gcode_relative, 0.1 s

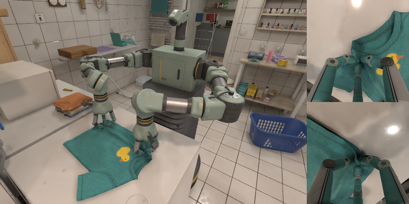R 514 -134 862, 0 0 -100, -100 8 0, 14, tips 0 -16 143, 12 7 143, -13 7 143. L 533 123 862, 0 0 -100, 100 -8 0, 13, tips 0 17 143, 11 -7 142, -12 -7 142. Base. Camera 905 396 1368, -73 -46 -51, -55 83 2

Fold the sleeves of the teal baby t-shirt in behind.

T1 G91 G1 X0.1 Y-0.3 Z-0.5 A0.0 B0.0 C0.0 S20.6
T1 M100 (middle) -1.2 0.5 0.8
T2 G91 G1 X0.0 Y0.0 Z0.0 A0.0 B0.0 C0.0 S20.9
T2 M100 (thumb) 0.0 1.0 0.8
T2 M100 (index) 0.9 0.0 0.5
